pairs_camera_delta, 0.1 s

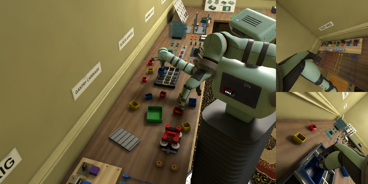R 200 -194 1753, 3 81 58, 23 -58 79, 0, tips 13 34 104, 20 46 105, 6 44 105. L 184 26 746, 5 81 59, 75 -42 51, 81, tips 13 10 103, 18 -89 104, 3 -90 105. Base. Camera 985, -4 -80 -59

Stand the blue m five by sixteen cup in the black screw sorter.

R: position x=+7 y=+3 z=+11 rotation rx=+0.7 ry=+1.9 rz=+1.1 grip=+1 thumb thumb_x=+1 thumb_y=+12 thumb_z=-4 index index_x=-1 index_y=-4 index_z=-2 middle middle_x=-1 middle_y=-5 middle_z=-2 | L: position x=+0 y=+0 z=+0 | base forward=+0 left=+0 turn_left=+0.0
